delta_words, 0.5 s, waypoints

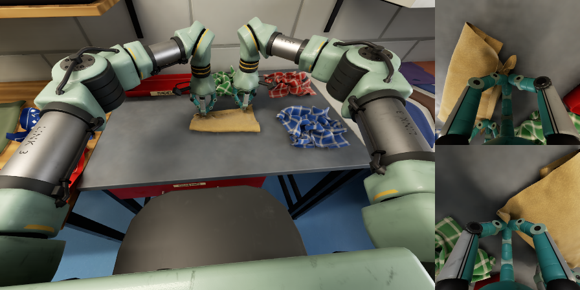R 100 409 521, 0 100 0, -86 0 -51, 0, tips 0 -9 143, 5 5 143, -5 1 142. L -51 409 490, 0 100 0, -88 0 48, 0, tips 0 10 143, 6 -3 142, -4 -4 142. Base. Head -5 51. Camera 1207, 0 78 62, 100 0 0

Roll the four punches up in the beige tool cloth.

R down 2 away 10 open 29t500486503i515507503m485511505 L down 3 away 11 tipaway 0 open 33t500512504i519489506m485493505 B500500500
